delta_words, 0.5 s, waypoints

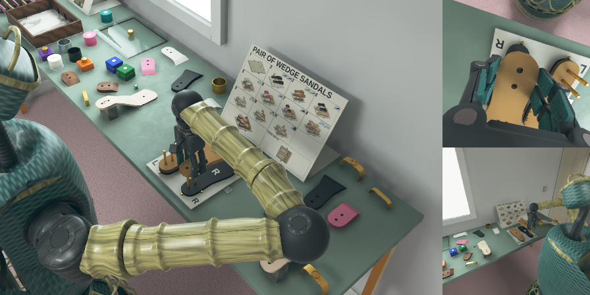R -88 1022 965, 0 100 0, -65 0 76, 57. Base. Camera 1138, 0 70 71, 100 0 0

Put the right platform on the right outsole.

R right 1 down 26 tipaway 0 close 11 B500500500
